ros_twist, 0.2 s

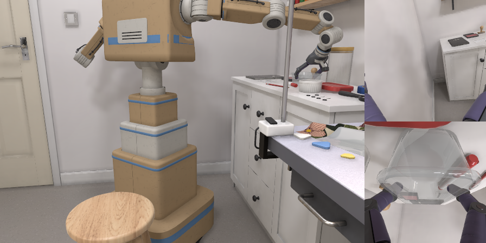R 415 -615 848, 48 47 -74, -70 71 0, 75, tips 0 -46 145, 0 45 147. L 356 359 1027, 77 -63 -7, -63 -75 -18, 126, tips 0 102 126, 0 -102 129. Camera -1031 -978 979, 77 59 -24, 61 -79 -2

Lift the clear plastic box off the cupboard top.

right_twist: {linear: {x: -0.003, y: 0.003, z: 0.018}, angular: {x: 0.00, y: 0.00, z: 0.00}}
right_gripper: {position: 0.059}
right_thumb: {thumb_x: 0.000, thumb_y: 0.000, thumb_z: 0.000}
right_index: {index_x: 0.000, index_y: 0.000, index_z: 0.000}
left_twist: {linear: {x: 0.000, y: 0.000, z: 0.000}, angular: {x: 0.00, y: 0.00, z: 0.00}}
left_gripper: {position: 0.126}
left_thumb: {thumb_x: 0.000, thumb_y: 0.000, thumb_z: 0.000}
left_index: {index_x: 0.000, index_y: 0.000, index_z: 0.000}
